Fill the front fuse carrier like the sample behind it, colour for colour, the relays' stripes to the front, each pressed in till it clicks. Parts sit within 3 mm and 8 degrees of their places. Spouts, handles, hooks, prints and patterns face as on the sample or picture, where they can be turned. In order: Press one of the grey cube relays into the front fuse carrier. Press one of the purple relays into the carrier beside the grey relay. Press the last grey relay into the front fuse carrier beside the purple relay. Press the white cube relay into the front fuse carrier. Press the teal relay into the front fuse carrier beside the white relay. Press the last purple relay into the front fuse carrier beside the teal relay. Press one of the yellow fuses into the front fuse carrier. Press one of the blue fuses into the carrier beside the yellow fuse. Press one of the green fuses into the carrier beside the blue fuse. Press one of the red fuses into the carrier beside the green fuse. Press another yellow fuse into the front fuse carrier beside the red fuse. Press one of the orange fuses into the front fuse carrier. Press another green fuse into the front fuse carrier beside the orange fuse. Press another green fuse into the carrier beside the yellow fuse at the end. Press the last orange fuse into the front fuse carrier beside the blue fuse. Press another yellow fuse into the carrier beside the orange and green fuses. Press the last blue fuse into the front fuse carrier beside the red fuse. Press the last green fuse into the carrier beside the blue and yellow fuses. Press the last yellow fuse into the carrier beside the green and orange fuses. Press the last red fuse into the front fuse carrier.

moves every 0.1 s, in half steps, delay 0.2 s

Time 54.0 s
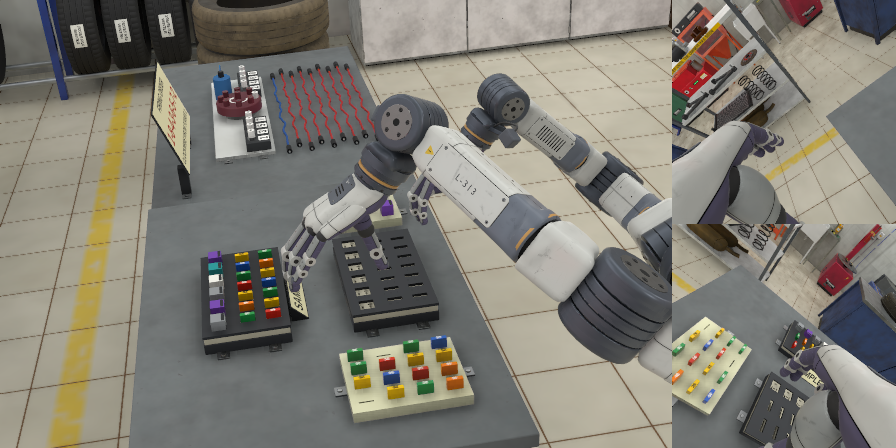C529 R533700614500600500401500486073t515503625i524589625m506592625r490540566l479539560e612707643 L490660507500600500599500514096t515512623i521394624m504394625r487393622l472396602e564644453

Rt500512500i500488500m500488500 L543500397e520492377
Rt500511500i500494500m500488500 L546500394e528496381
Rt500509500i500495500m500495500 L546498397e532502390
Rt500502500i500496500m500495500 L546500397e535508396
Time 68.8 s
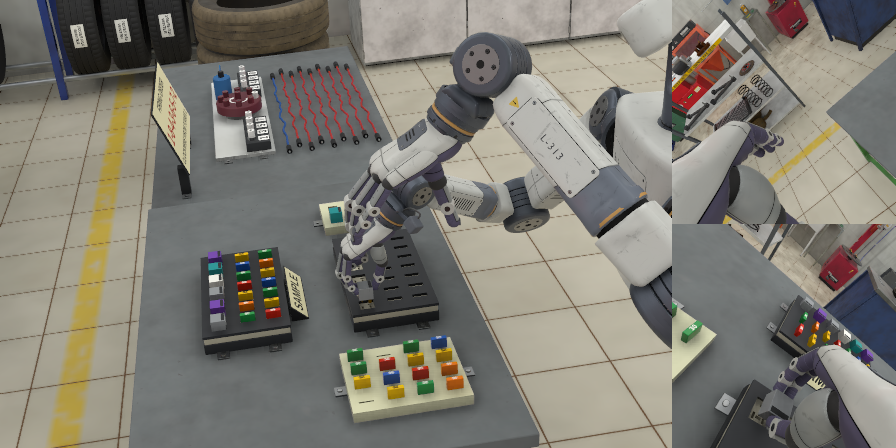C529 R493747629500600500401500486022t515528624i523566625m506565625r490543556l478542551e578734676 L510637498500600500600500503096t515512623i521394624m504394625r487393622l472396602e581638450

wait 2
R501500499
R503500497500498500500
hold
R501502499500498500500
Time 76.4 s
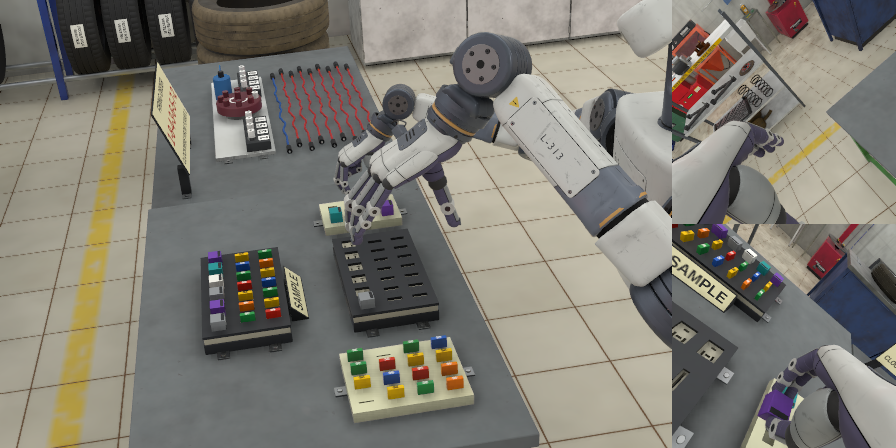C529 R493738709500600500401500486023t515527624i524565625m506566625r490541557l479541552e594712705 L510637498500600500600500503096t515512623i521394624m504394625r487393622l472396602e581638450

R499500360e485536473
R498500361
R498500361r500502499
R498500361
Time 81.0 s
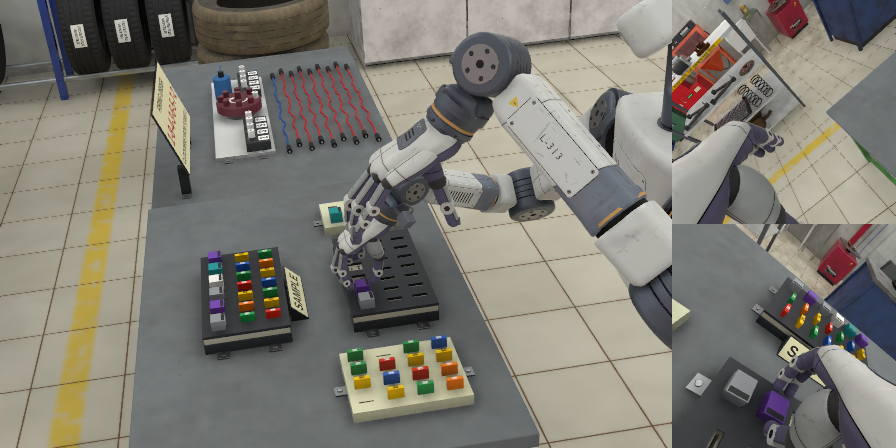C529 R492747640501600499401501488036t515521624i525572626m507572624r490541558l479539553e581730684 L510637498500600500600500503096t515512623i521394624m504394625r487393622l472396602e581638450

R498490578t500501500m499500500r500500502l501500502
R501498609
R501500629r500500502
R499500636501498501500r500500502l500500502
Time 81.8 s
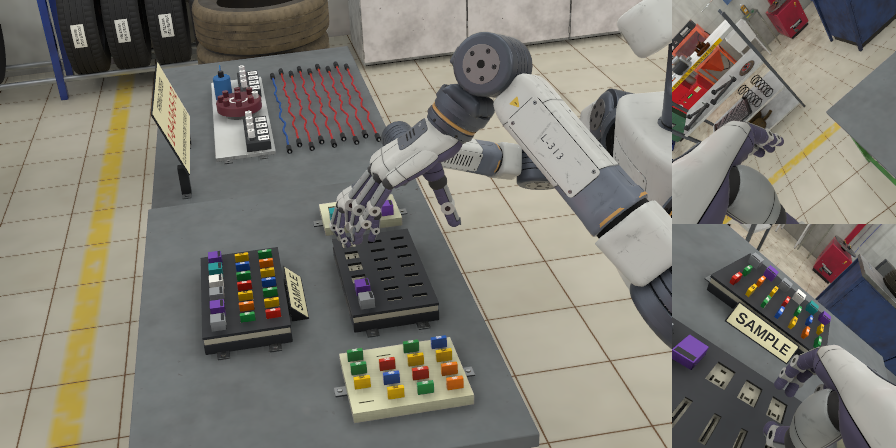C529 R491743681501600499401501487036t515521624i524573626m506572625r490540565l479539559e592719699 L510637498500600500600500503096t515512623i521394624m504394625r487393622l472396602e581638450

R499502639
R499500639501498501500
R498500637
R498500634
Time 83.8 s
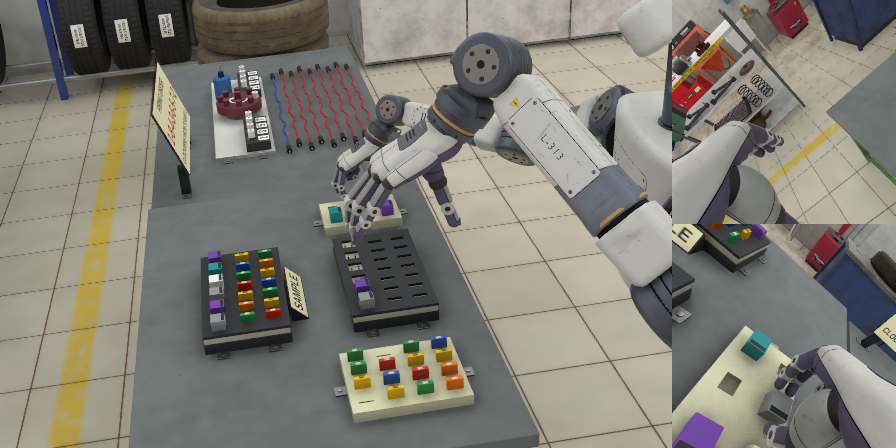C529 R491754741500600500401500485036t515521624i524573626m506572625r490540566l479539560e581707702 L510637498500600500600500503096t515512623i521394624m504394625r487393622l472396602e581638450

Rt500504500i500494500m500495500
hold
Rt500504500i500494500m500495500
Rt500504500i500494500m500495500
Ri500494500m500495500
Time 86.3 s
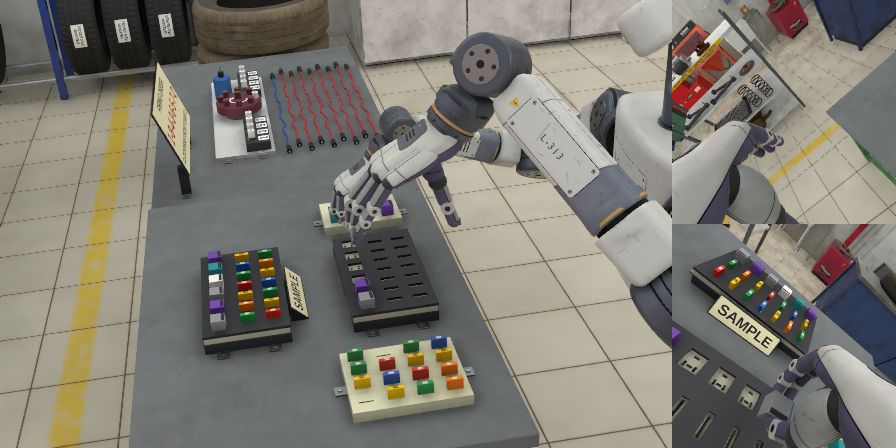C529 R490738671500600500401500486023t515527624i523565626m506565625r490543556l478542551e589718698 L510637498500600500600500503096t515512623i521394624m504394625r487393622l472396602e581638450

R500506398
R500516432
R500532466499498499500
R500540489
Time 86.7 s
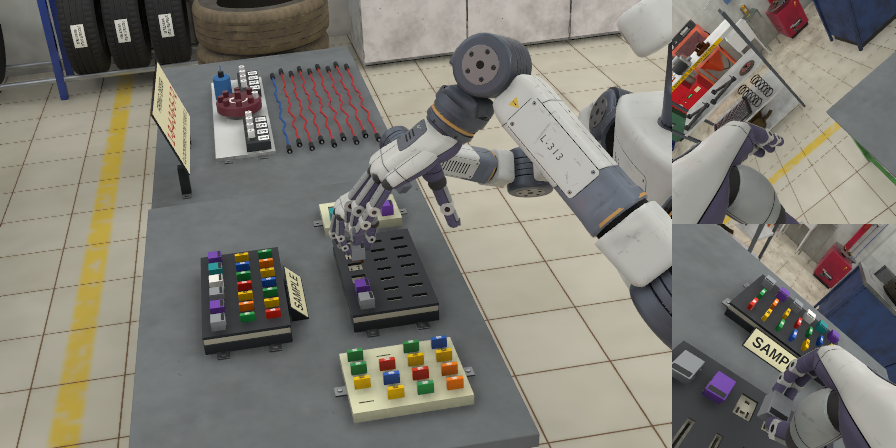C529 R490740653499600500401499487023t515527624i523565626m506565625r490543556l478542551e583724691 L510637497500600500600500503096t515512623i521394624m504394625r487393622l472396602e581638450

R501538499
R500524500
R500512500
hold
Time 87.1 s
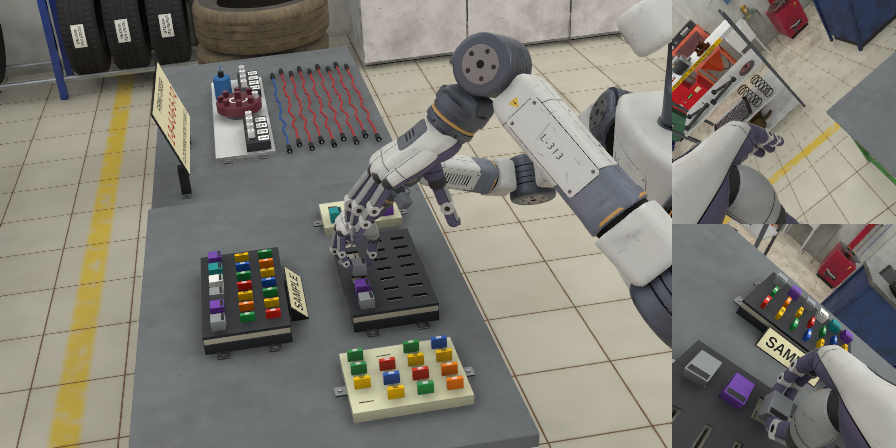C529 R490746652500600500401500486023t515527624i523565626m506565625r490543556l478542551e584726690 L510637498500600500600500503096t515512623i521394624m504394625r487393622l472396602e581638450

hold
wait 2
R497500500501502499500
R496504499
R499508499
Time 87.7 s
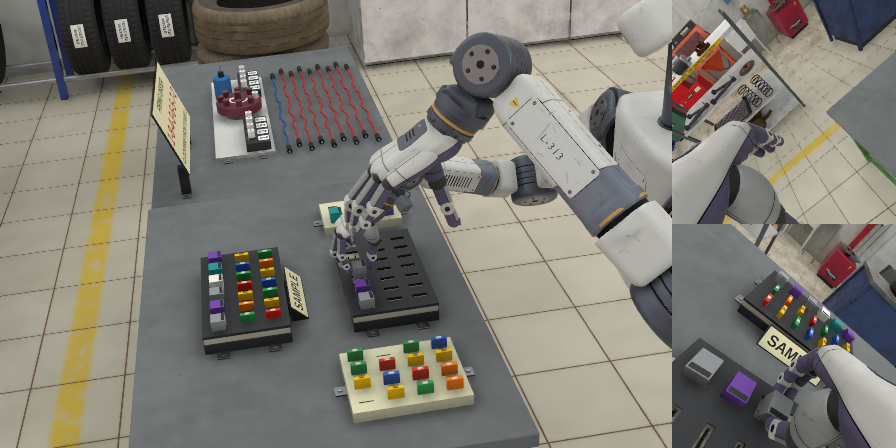C529 R490747652500600500401500486023t515527624i523565626m506565625r490543556l478542551e584726690 L510637498500600500600500503096t515512623i521394624m504394625r487393622l472396602e581638450

R500510500
R500510500
R500508500
hold
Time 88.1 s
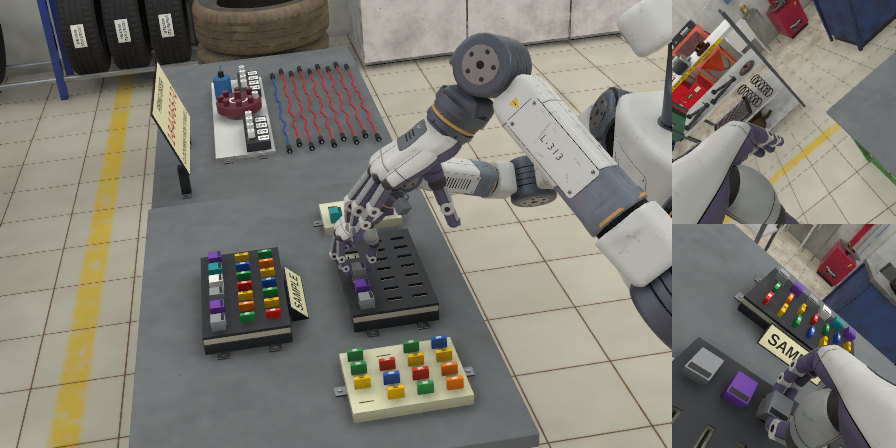C529 R490748652500600500401500487022t515527624i523564626m506565625r490543556l478542551e584727689 L510637497500600500600500503096t515512623i521394624m504394625r487393622l472396602e581638450

hold
R501516501t502525492i499487496m500489496
R501524501t503533486i498482493m499485493
R503532503t503534486m499484493
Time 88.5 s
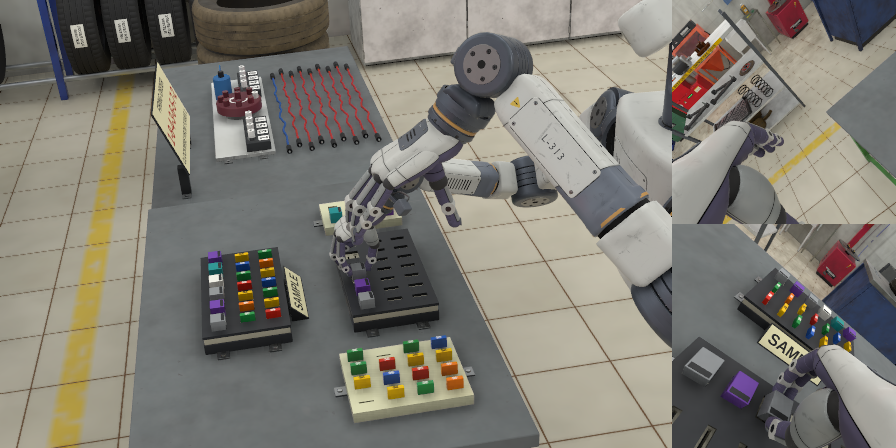C529 R490749652500600500401500487022t515527624i524564626m506565625r490543556l478542551e585727689 L510637497500600500600500503096t515512623i521394624m504394625r487393622l472396602e581638450

R503538503t504535485i497481493m499483492
R503544503m500483493
R503550503
R503550503
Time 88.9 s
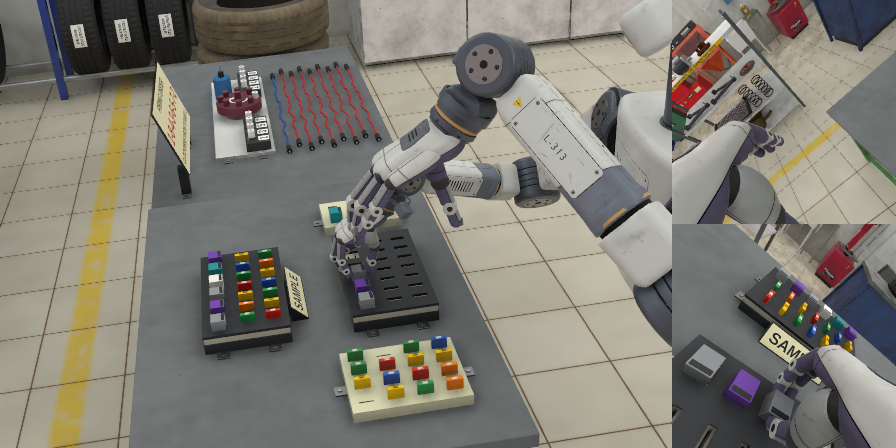C529 R490750652499600500401499487021t515528624i524564625m506565625r490543556l478542551e586728689 L511637497500600500600500503096t515512623i521394624m504394625r487393622l472396602e581638450

hold
hold
hold
R501530501t502519495i498490497m499491497
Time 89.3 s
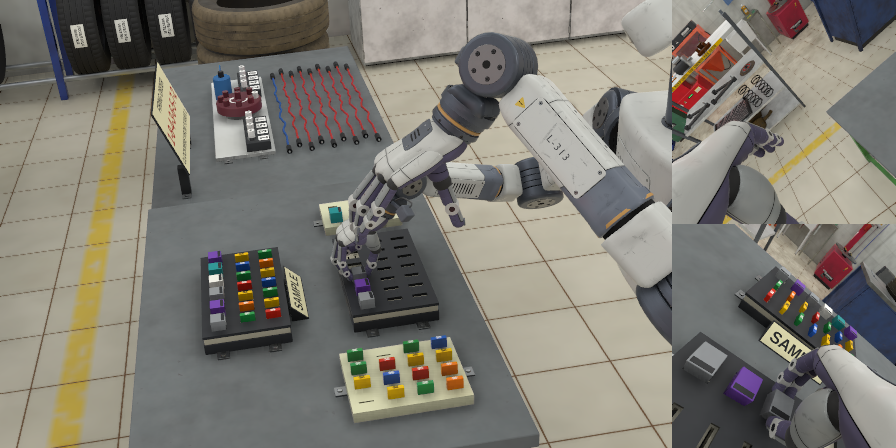C529 R490751652498600500401498487021t515528623i524564625m507564624r490543556l478542551e586728689 L511637497499600500600501503096t515512623i521394624m504394625r487393622l472396602e581638450

R501518501t500501500i500500501m500500501
R500508500t500498500i500502500m500502500
R500496500t500496500i500504500m500504500
R500474500t500494500i500507500m500506500r500499502l500499501
R501458501t500495500i500506500r500497503l501498505
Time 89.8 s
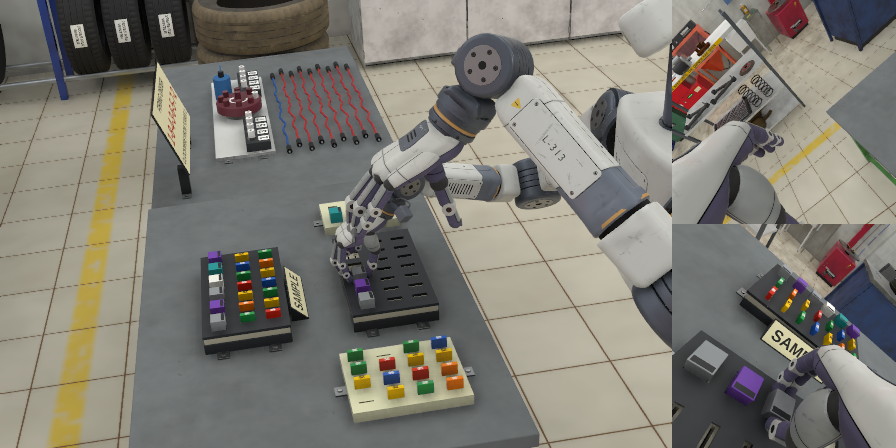C529 R490752652501600500401501487027t515525624i524567626m507567625r490543556l478542551e585728689 L510638498500600500600500503096t515512623i521394624m504394625r487393622l472396602e581638450

R503454508t500498500r500498506l500499503
R504462524r500499504l501498505
R508478557l501499504
R514492588t500500501r500500502
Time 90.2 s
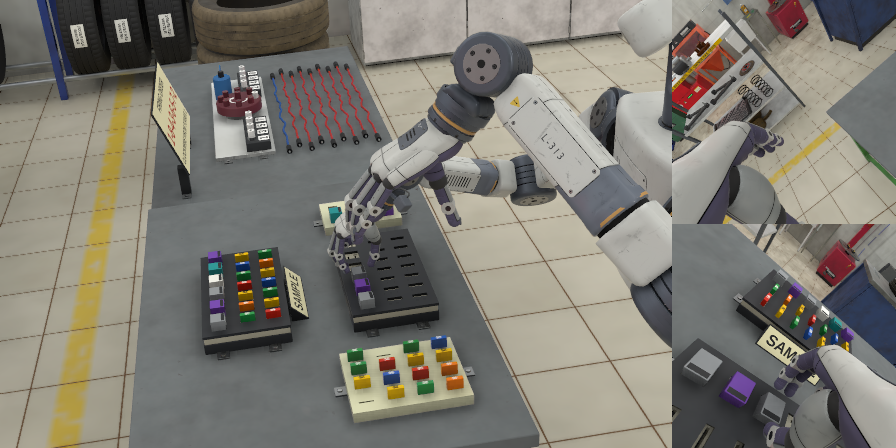C529 R491744654500600500401500487037t515521624i524573626m507572625r490540561l478540555e584725691 L510637497500600500600500503096t515512623i521394624m504394625r487393622l472396602e581638450

R519500616r500500502l500500502
R524500632r500500502l500500502e558468547
R524500637r500500502
R522500636r500500502
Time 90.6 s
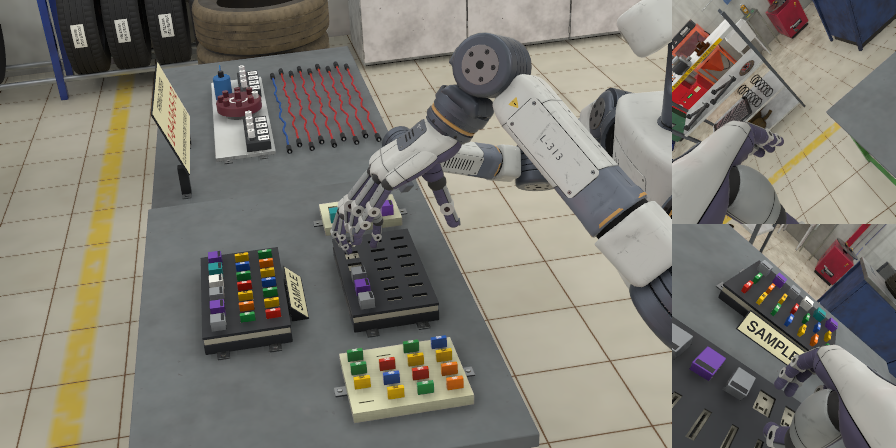C529 R493743671501600500401501487037t515521625i524573626m507572625r490540563l479539559e593719700 L510637498500600500600500503096t515512623i521394624m504394625r487393622l472396602e581638450

R521500634
R524500634
R524500634
R524500637
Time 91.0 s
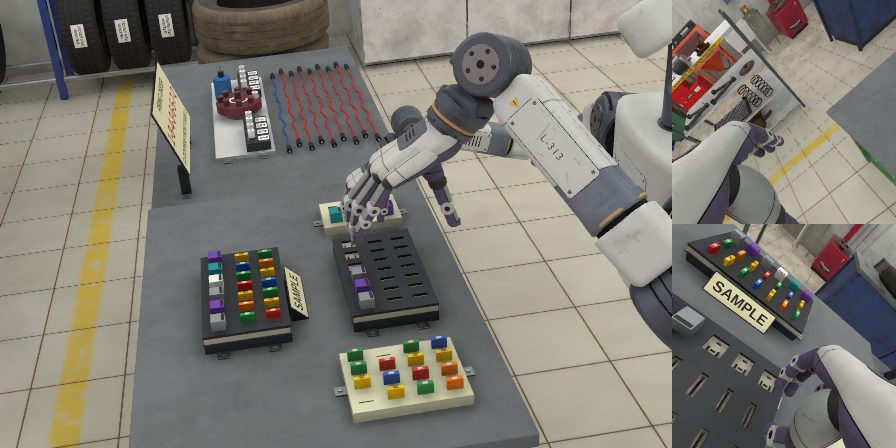C529 R498743701501600500401501486037t515521625i524573626m507572625r490540566l479539560e602712706 L510637498500600500600500503096t515512623i521394624m504394625r487393622l472396602e581639450

R524502637
R522502633501498501500
R521500620
R517502602
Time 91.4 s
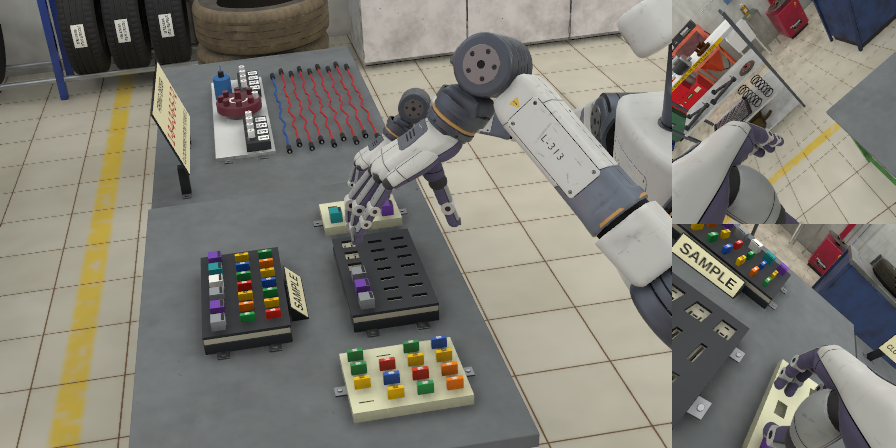C529 R502743725500600500401500486037t515521625i524573626m507572625r490540566l479539560e603707709 L510637498500600500600500503096t515512623i521394624m504394625r487393622l472396602e581639450

R512510569
R506522537
R501540513
R500550503
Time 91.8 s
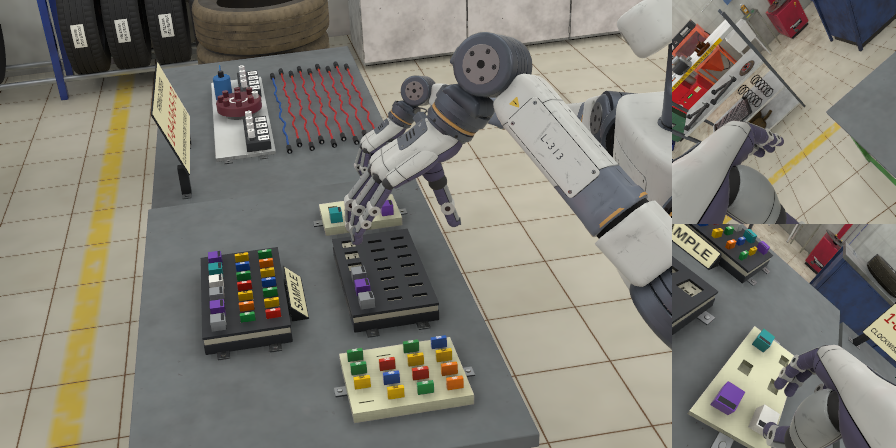C529 R506745743500600500401500486037t515521625i524573626m507572625r490540566l479539560e599705709 L510637498500600500600500503096t515512623i521394624m504394625r487393622l472396602e581639450

R500548500
R501536499
R500518500
hold
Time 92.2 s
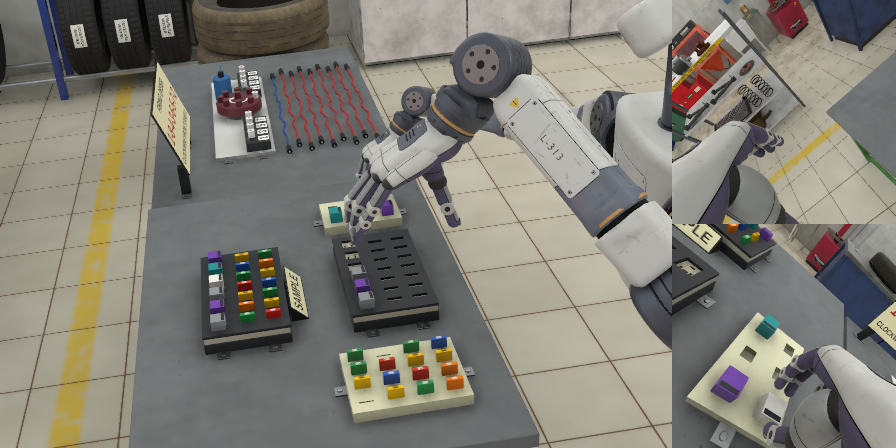C529 R506753743500600500401500486037t515521625i524573626m507572625r490540566l479539560e598708707 L510637498500600500600500503096t515512623i521394624m504394625r487393622l472396602e581639450

hold
hold
R499502499
Rt500506500i500494500m499495500
hold
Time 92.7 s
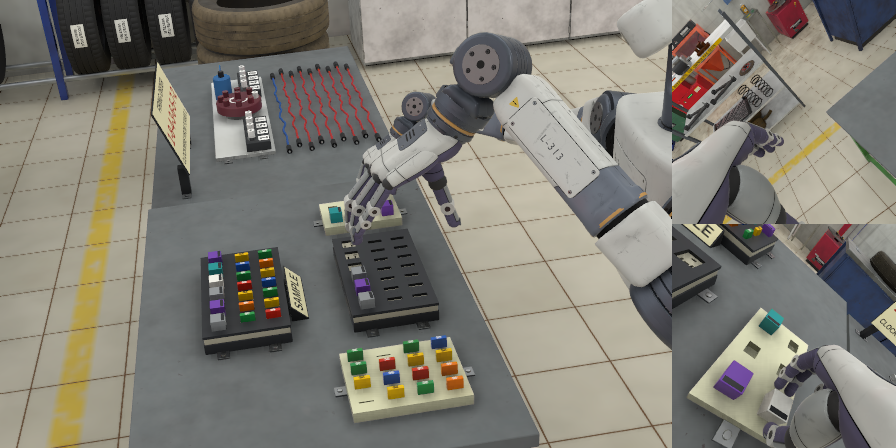C529 R506754743500600500401500486037t515521625i524573626m507572625r490540566l479539560e598709707 L510637498500600500600500503096t515512623i521394624m504394625r487393622l472396602e581639450

Rt500506500i500494500m500495500
Rt500506500i500494500m500495500
Rt500501500i500498500m500495500
Rt500506498i499497499m500498499
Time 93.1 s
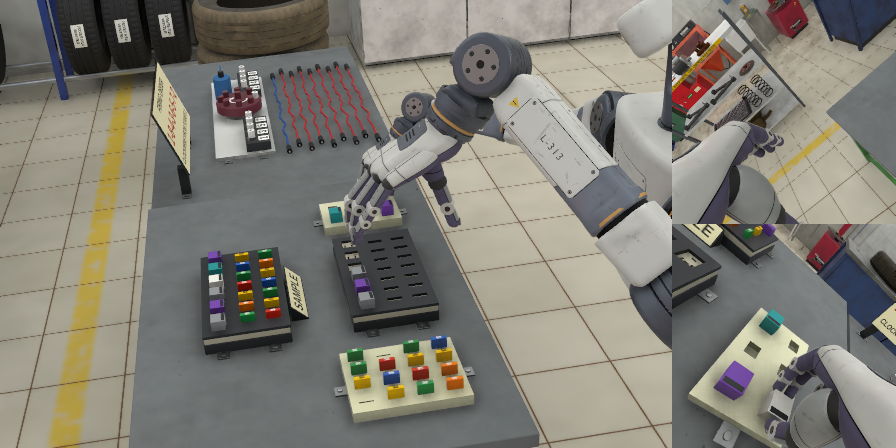C529 R505754743500600500401500486026t515526625i524567626m506567625r490540566l479539560e598709707 L510637498500600500600500503096t515512623i521394624m504394625r487393622l472396602e581639450

R500502500t501515496i499494498m500495498r500501498l500500498
Rt502523493i498490497m500492496r500500497
R500498500t502522493i498489497m499491496r500500497l501500497
R500480500t502522493i498488497m499489496r500500497
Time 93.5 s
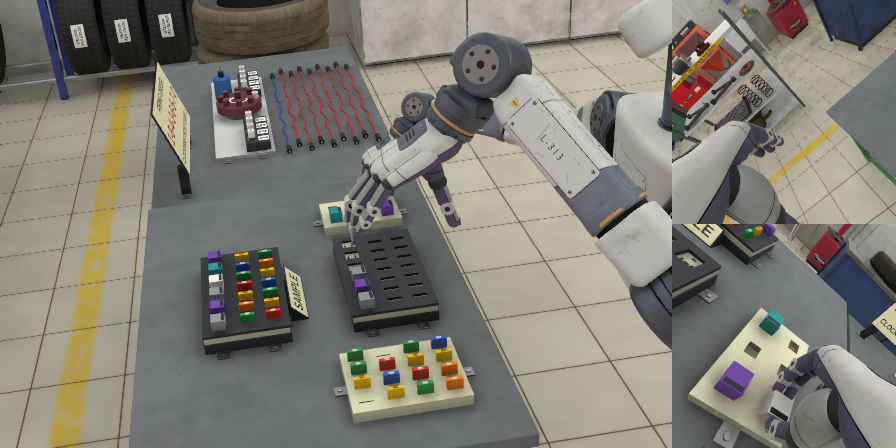C529 R505755743500600500401500486023t515527624i524566626m506566625r490541564l479539559e598709707 L510637498500600500600500503096t515512623i521394624m504394625r487393622l472396602e581639450

R500460500i499488496r500500497l501501498
R500438494r500500497l501500498
R499428484m500490496r500500497l500500498
R490436456
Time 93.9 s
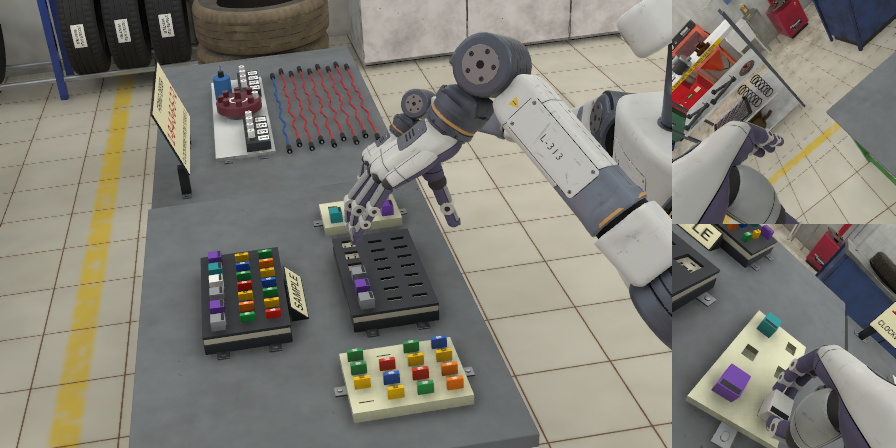C529 R505748743500600500401500486022t515528624i524565625m506565625r490540560l479540555e599707708 L510637498500600500600500503096t515512623i521394624m504394625r487393622l472396602e581639450

R483456426i498489497r500501497l500500498
R478480398499500499500
R474492380l500501498
R472500367
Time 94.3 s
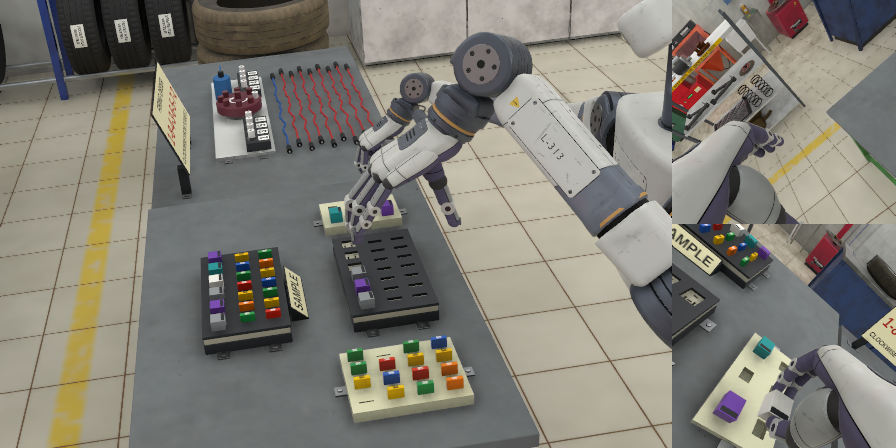C529 R503739733500600501401500486022t515528624i524565625m506566625r490541558l479540553e602705710 L510637498500600500600500503096t515512623i521394624m504394625r487393622l472396602e581639450

R472500364r499501499l500501499
R471500366
R471500366
R472500367r500502499l500501499
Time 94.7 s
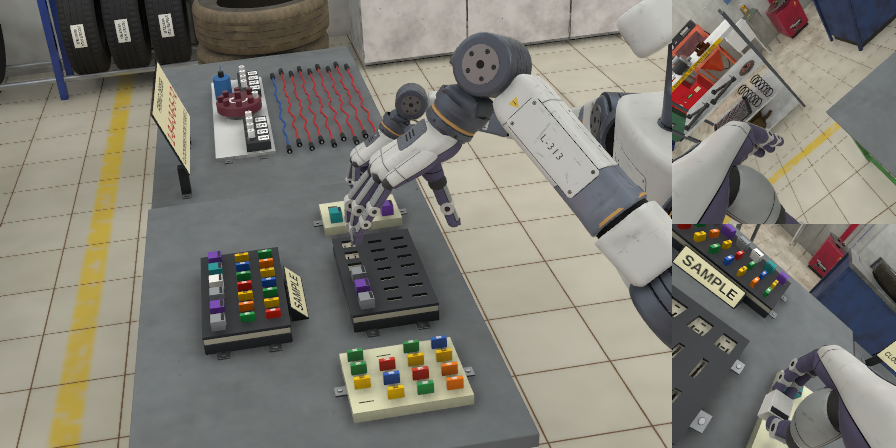C529 R497738704500600501401500486022t515528624i523565626m506566625r490542556l478541552e600709707 L510637498500600500600500503096t515512623i521394624m504394625r487393622l472396602e581638450

R471500368
R472500370
R474500380
R481506407499500501500
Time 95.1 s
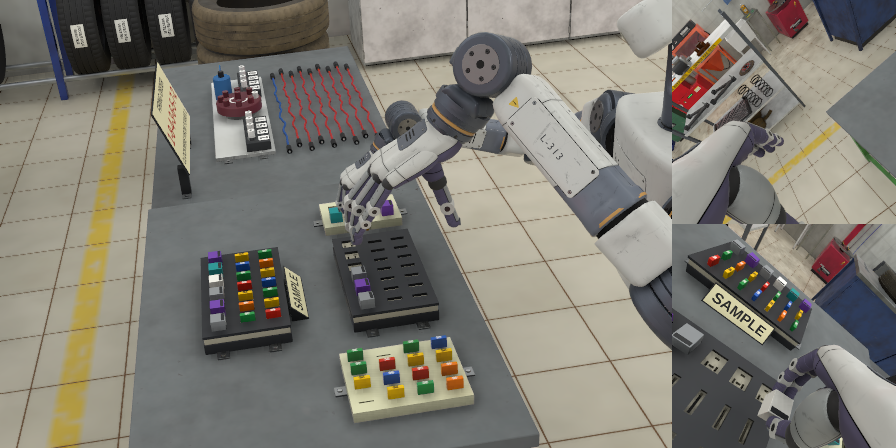C529 R492738681500600500401500486022t515528624i523565626m506566625r490543555l478542551e591715702 L510637498500600500600500503096t515512623i521394624m504394625r487393622l472396602e581638450

R488514436
R493528467
R497538489
R500538500
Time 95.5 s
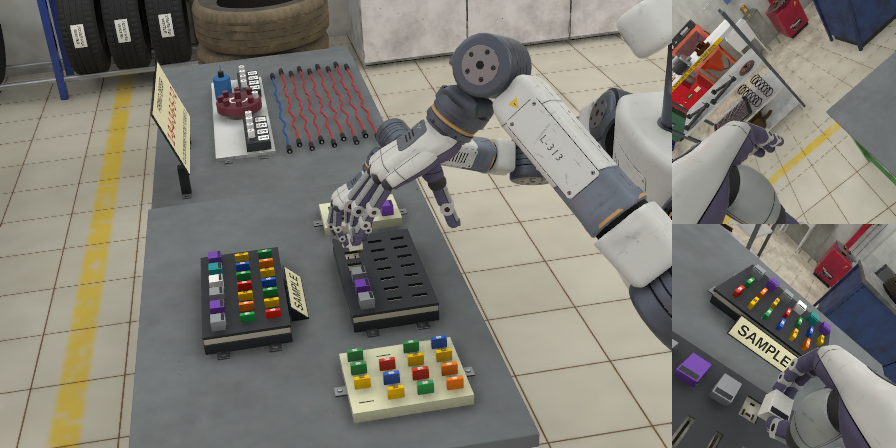C529 R489740664500600500401500486022t515528624i523565626m506566625r490543555l478542551e585720696 L510637497500600500600500503096t515512623i521394624m504394625r487393622l472396602e581638450

R501530501
R500518500
hold
hold
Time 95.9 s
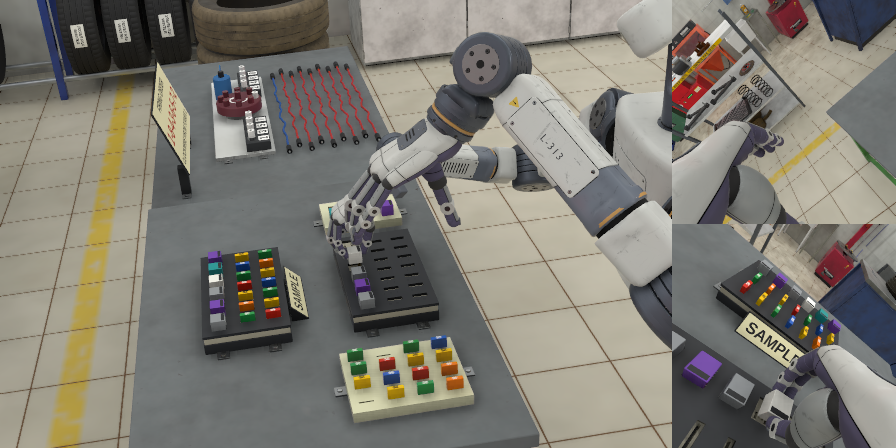C529 R489747664500600500401500486022t515528624i523565626m506566625r490543555l478542551e587722695 L510637498500600500600500503096t515512623i521394624m504394625r487393622l472396602e581639450

hold
R500500500501502501500
hold
R500504497
R500506500
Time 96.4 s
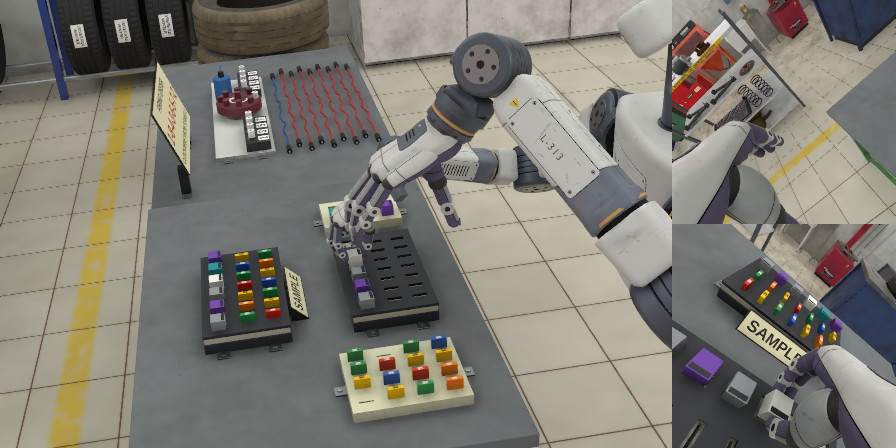C529 R489747664499600500401499487022t515528624i523565626m506566625r490543555l478542551e587722695 L510637498500600500600500503096t515512623i521394624m504394625r487393622l472396602e581639450

R500510500
R500510500
R500508500
hold
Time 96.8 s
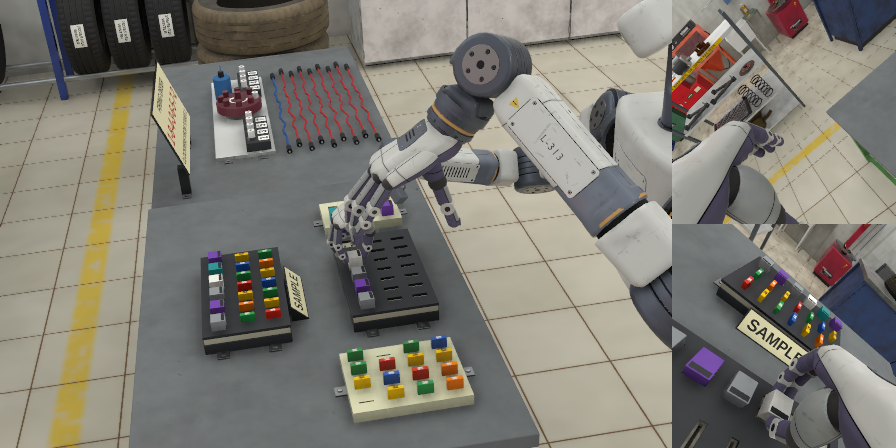C529 R488748664499600500401499487022t515528624i523565625m506566625r490543555l478542551e587723695 L510637498500600500600500503096t515512623i521394624m504394625r487393622l472396602e581639450

R500506500
hold
hold
R501516501t504531488i498484495m499485494r500500501
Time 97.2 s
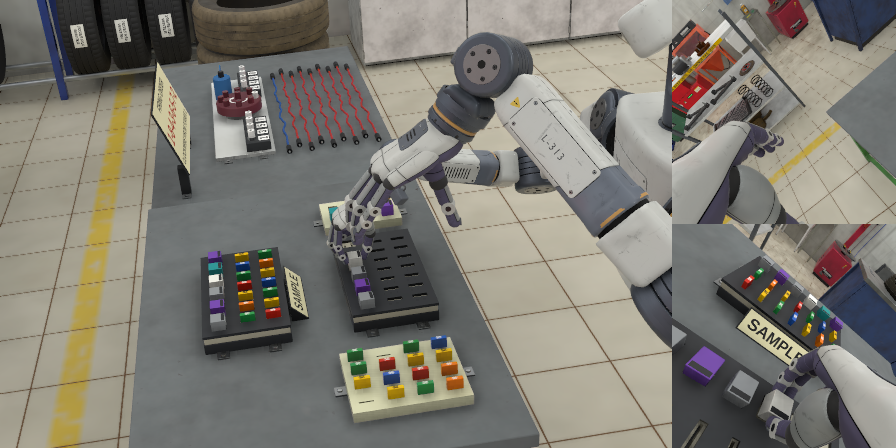C529 R488749663499600500401499487022t515528624i523565625m506565625r490543555l478542551e588723695 L510637497500600500600500503096t515512623i521394624m504394625r487393622l472396602e581639450

R501526501t505535485i498482493m499483492
R501534501t505536485i498481493
R501538501
R503546503t504536484r500500499
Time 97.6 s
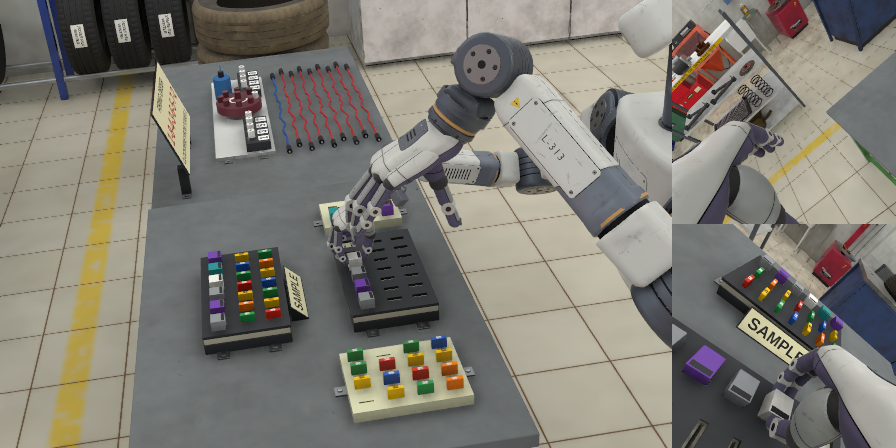C529 R488750664498600500401498487021t515528624i524565625m506565625r490543556l478542551e588723694 L510637497500600500600500503096t515512623i521394624m504394625r487393622l472396602e581638450

R503552503
R504546501
hold
hold
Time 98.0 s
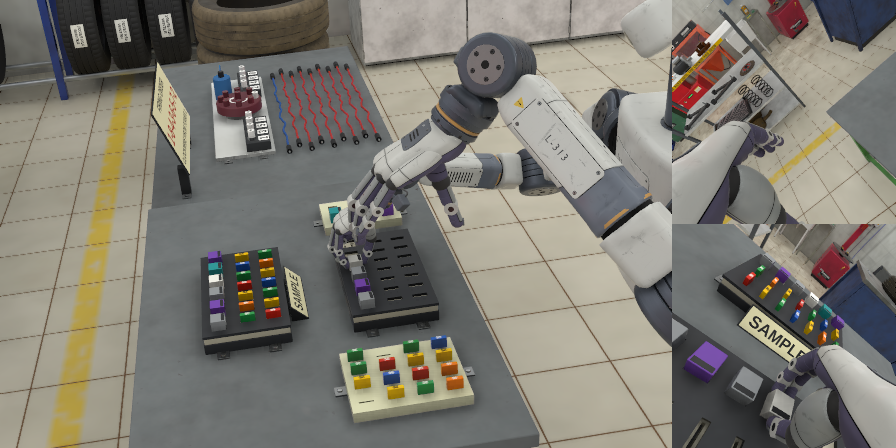C529 R489751664496600500401497487021t514528624i525564625m507565624r490543556l478542551e589724694 L511637497499600500600501503096t515512623i521394624m504394625r487393622l472396602e581639450

R503544503500500494500
hold
R501538501t502519494i498491497m499491497
R501526501t500500501i500499500m500499500
R500514500t500498500i500502500m500502500
R500498500t500496500i500504500m500504500
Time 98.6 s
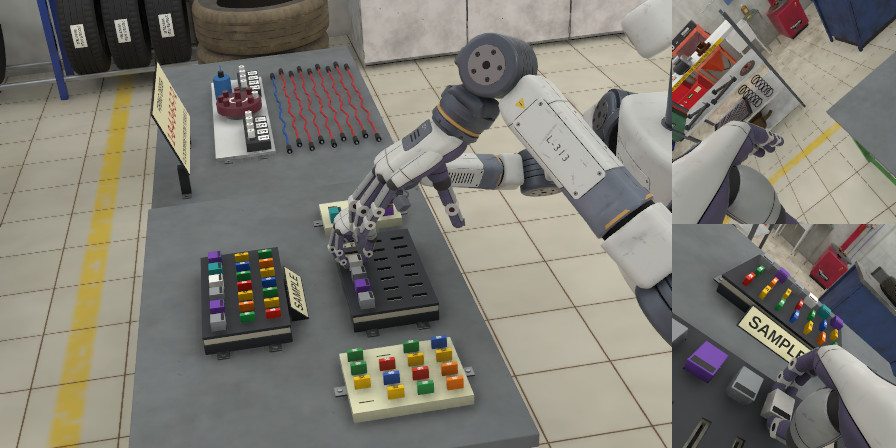C529 R489752663497600500401497487022t514528624i524565625m506566624r490543556l478542551e589724694 L511637497500600500600500503096t515512623i521394624m504394625r487393622l472396602e581639450

R500484500t501493500i500506500m500507500r500499502l500499501
R500466500i500506500r500496504l501497503
R500454503t501497500i500503500m500502501r500499505l500499504
R499458507i499501500r500499503l501499503
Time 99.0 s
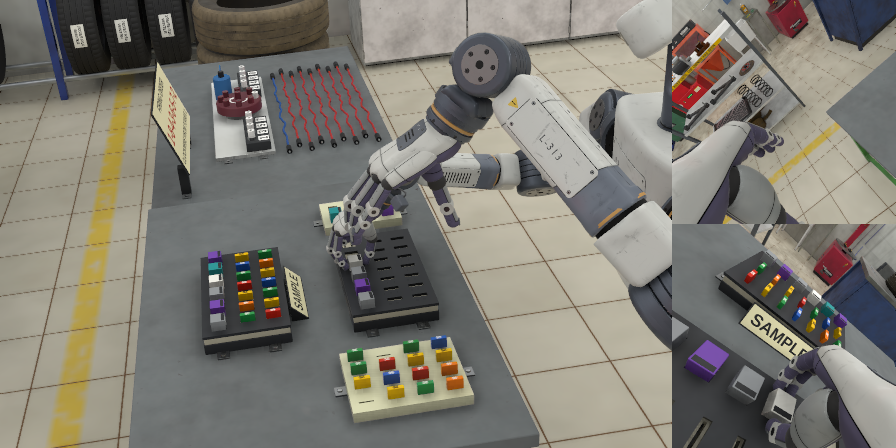C529 R489750664499600500401499487034t515522624i524570625m506572624r490542557l478541551e588723695 L510637498500600500600500503096t515512623i521394624m504394625r487393622l472396602e581639450

R494468528r500501505l501500506
R488484559
R484496592l500500504
R480502616r500500502
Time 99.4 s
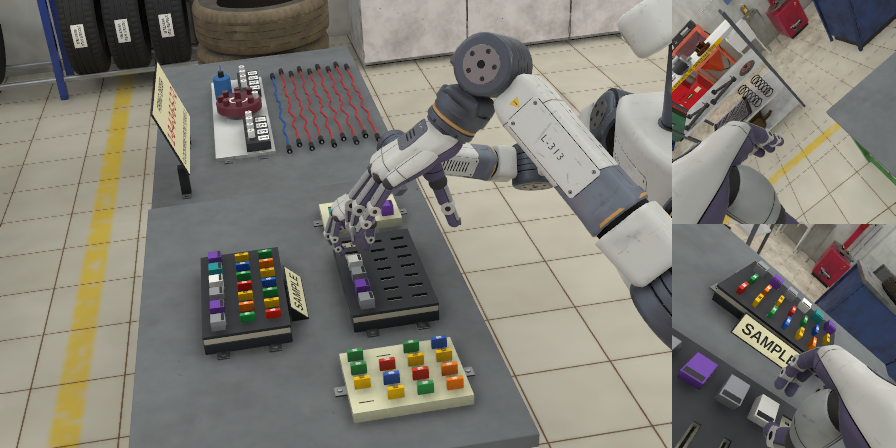C529 R488743669499600500401499487037t515521624i524572625m506572625r490541564l479539558e587719697 L510637497500600500600500503096t515512623i521394624m504394625r487393622l472396602e581638450

R478500631r500499501
R478500634500498500500r500499501
R475500634r500499501
R475500634501500499500
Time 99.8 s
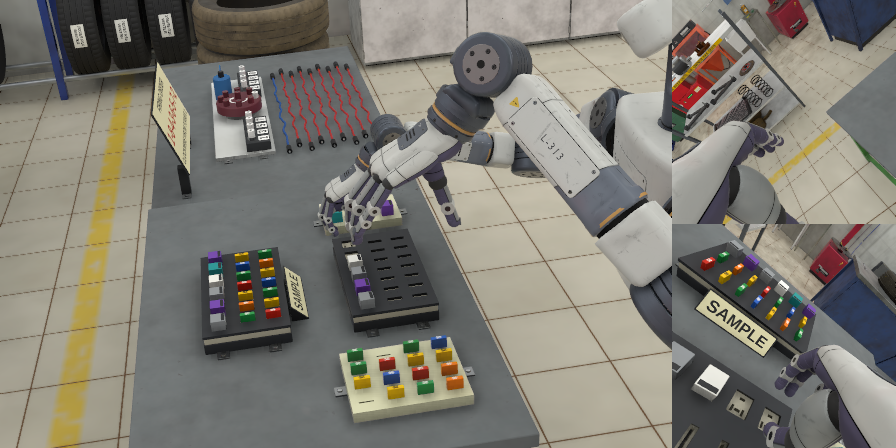C529 R484743690499600500401499487037t515521624i524572625m506572625r490541565l478539560e587714701 L510637498500600500600500503096t515512623i521394624m504394625r487393622l472396602e581639450

R480500624501500499500
R483502610
R486508582
R491518548
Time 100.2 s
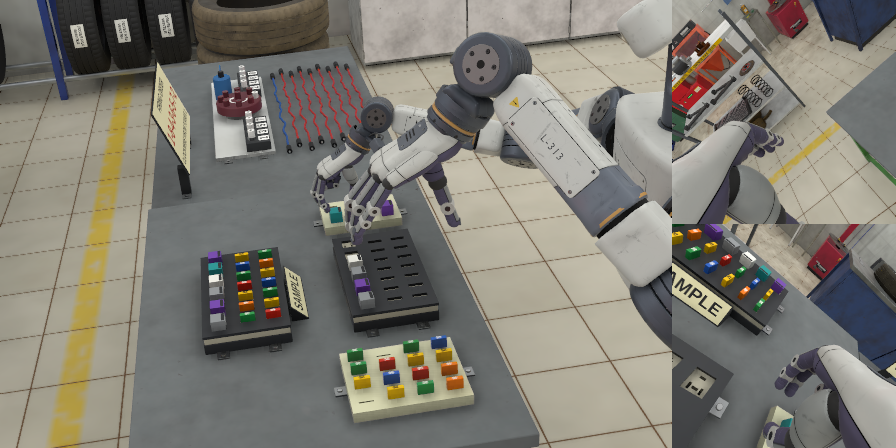C529 R479743718500600500401500486037t515521624i524572625m506572625r490540566l478539560e580708701 L510637498500600500600500503096t515512623i521394624m504394625r487393622l472396602e581639450

R497532520
R500548506
R500550500500500500500
R500544500
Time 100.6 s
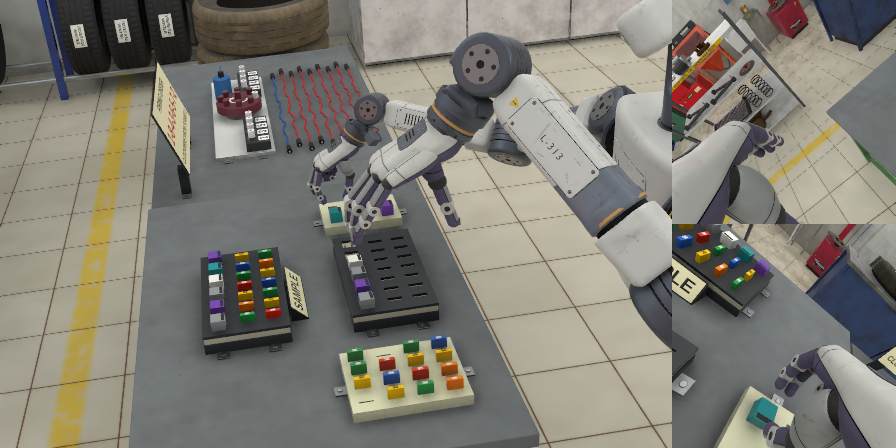C529 R478747724500600500401500486037t515521624i524572625m506572625r490540566l478539560e576708699 L510637498500600500600500503096t515512623i521394624m504394625r487393622l472396602e581639450

R500526500
R500512500
hold
hold
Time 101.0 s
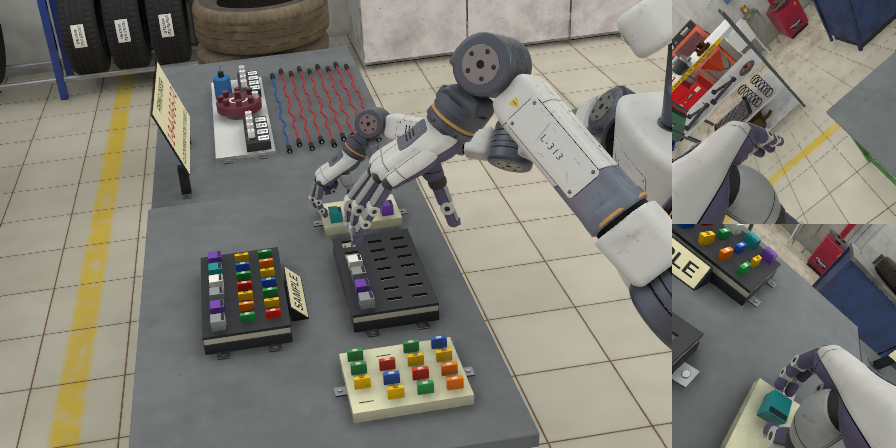C529 R478754724500600500401500486037t515521624i524572625m506572625r490540566l478539560e576710698 L510637498500600500600500503096t515512623i521394624m504394625r487393622l472396602e581639450

hold
Rt500504500i500496500m500495500
hold
Ri500496500m500495500
Rt500503500i500496500m500495500
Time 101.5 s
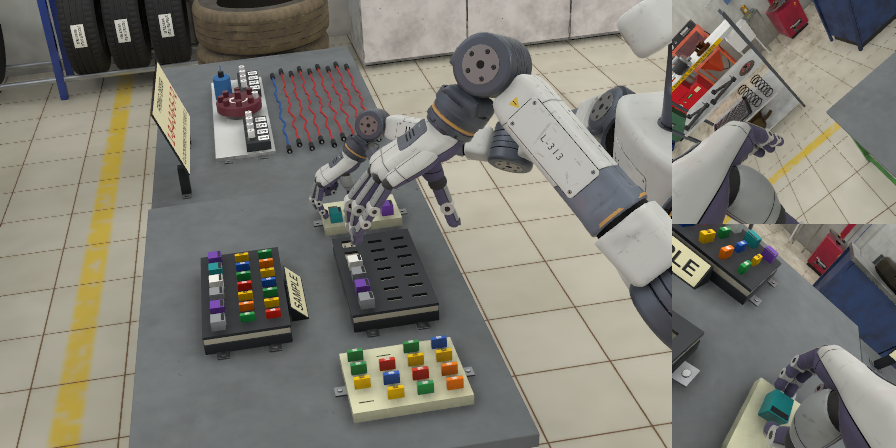C529 R478754724500600500401500486029t515524624i524569625m506568625r490540566l478539560e576710698 L510637498500600500600500503096t515512623i521394624m504394625r487393622l472396602e581639450

Ri500496500m500495500
Rt500503501i500496501m500499500
Rt500499500i500501500m500499499
Rt500507498i500497499m500495498r500500499l500500499
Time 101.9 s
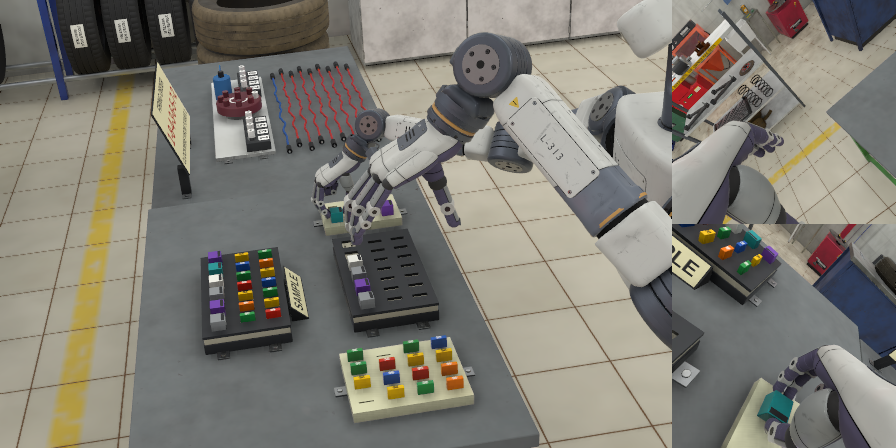C529 R478754724500600500401500486026t515525625i524566626m506566626r490540566l478539560e576710698 L510637498500600500600500503096t515512623i521394624m504394625r487393622l472396602e581639450

Rt501515496i499493498m499491497r500500497l501500497
Rt502521494i499490497m499489496
R500488500r500500497l501500497
R500468500t502520494i499490497m500488496r500500497
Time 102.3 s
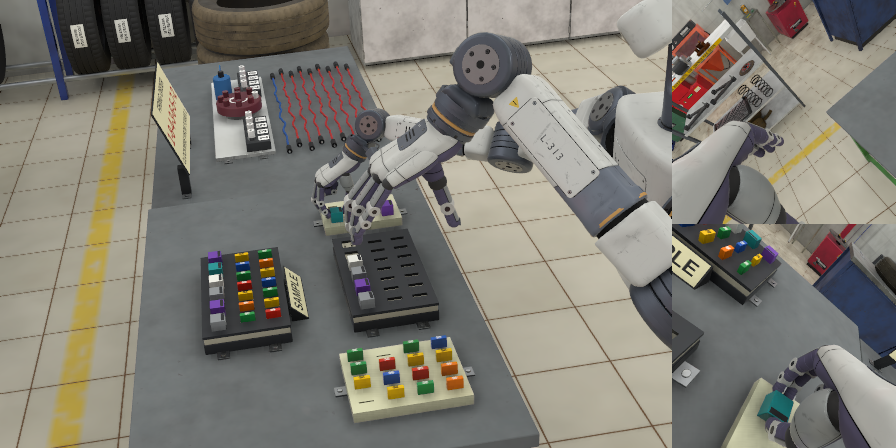C529 R478754724500600500401500486023t515527624i524565625m506565625r490540564l479539557e576710698 L510637498500600500600500503096t515512623i521394624m504394625r487393622l472396602e581639450

R501444496r500500497l500500498
R503426489r500500497l500500498
R507430465r500500497l500501498
R513450431
